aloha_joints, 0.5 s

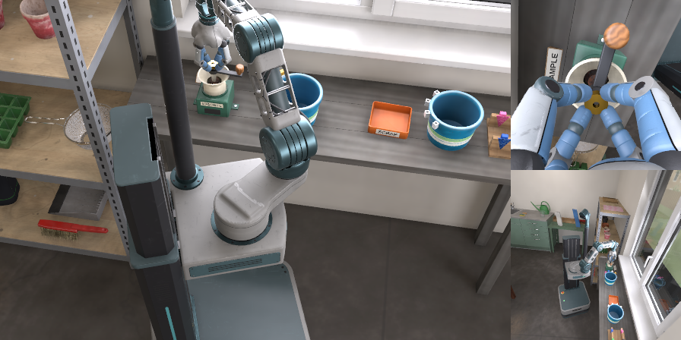R joints -34 -73 28 78 -1 74 -112, 67 513 180, -1 0 -100, -77 -64 1, 22, tips 0 -20 157, 20 0 157, 0 21 158, -20 0 157. Torso joints 518. Base. Camera -66 -921 1494, 11 61 -79, 98 -19 -1
[-0.595, -1.269, 0.485, 1.362, -0.024, 1.296, -1.950, 0.13, 0.000, -0.020, 0.157, 0.020, 0.000, 0.157, 0.000, 0.021, 0.158, -0.020, 0.000, 0.157, 0.518, 0.000, 0.000, 0.000]

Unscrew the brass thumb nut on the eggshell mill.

[-0.575, -1.295, 0.491, 1.351, -0.010, 1.299, -2.935, 0.04, 0.000, 0.015, 0.133, -0.026, 0.000, 0.118, 0.000, -0.027, 0.117, 0.026, 0.000, 0.118, 0.518, 0.000, 0.000, 0.000]
